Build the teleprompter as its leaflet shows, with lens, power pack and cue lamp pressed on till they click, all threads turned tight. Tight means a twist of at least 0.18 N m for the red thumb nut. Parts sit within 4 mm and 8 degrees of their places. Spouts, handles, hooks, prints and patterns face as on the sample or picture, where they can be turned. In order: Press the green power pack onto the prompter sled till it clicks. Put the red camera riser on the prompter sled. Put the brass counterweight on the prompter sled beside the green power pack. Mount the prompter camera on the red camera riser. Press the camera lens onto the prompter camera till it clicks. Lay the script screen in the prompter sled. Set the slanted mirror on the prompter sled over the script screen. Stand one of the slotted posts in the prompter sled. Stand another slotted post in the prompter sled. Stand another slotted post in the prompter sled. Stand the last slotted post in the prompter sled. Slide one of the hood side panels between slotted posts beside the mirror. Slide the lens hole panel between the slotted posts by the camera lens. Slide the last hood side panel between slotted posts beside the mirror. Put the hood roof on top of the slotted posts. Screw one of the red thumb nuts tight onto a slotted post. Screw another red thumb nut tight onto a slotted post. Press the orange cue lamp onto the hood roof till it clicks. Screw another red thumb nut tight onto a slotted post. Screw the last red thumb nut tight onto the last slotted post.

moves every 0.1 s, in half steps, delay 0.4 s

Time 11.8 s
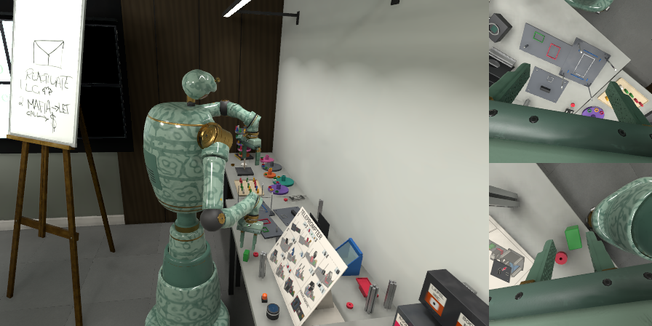C521 R511721548492597476404499529045e476656502 L514644632501600500446500584110e476586694

R500526500
R498538500500502498500
R498540500
R500534500
R500524500
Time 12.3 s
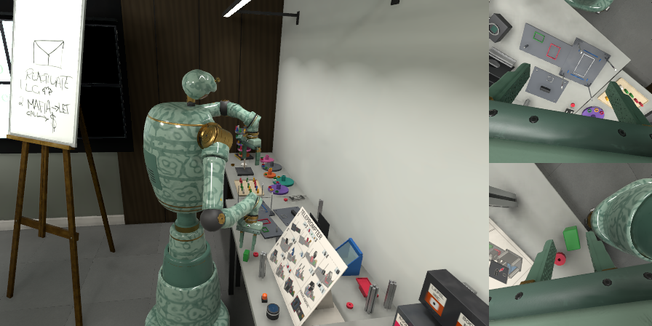C521 R511723548492597475404499529045e476657503 L514644632501600500446500584110e476586694

R498514500500500500500
hold
hold
R500498500
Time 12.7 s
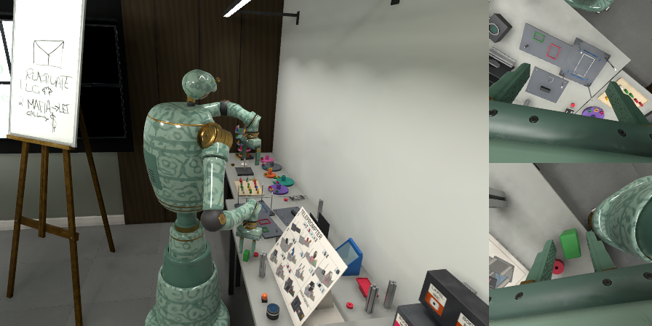C521 R511731548492597475405500530045e477657504 L514644632501600500446500584110e476586694

R500498500500500500484
hold
hold
R500498500500500500471
hold
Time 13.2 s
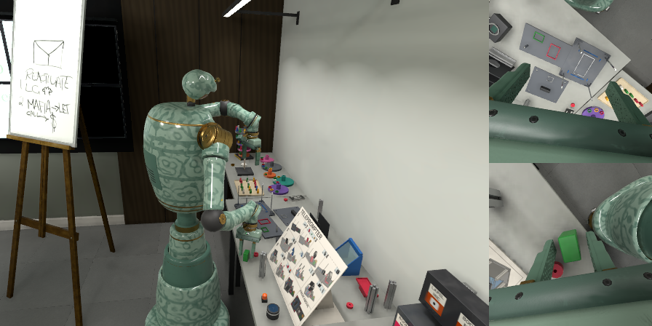C521 R511732548492597475404500530045e477658504 L514645632501600500446500584110e476586694

hold
hold
R500496500
R500478500
